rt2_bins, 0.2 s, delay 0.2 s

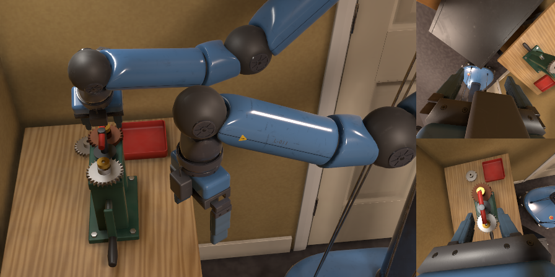R 627 -413 325, -20 -37 -91, -87 49 0, 52. L 636 -46 390, 0 0 -100, 0 -100 0, 94. Base. Camera 987 454 1142, -43 -59 -69, -81 58 1

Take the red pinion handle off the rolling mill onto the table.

0 127 123 123 128 128 128 114 128 128 128 128 128 128 0 128 128 128
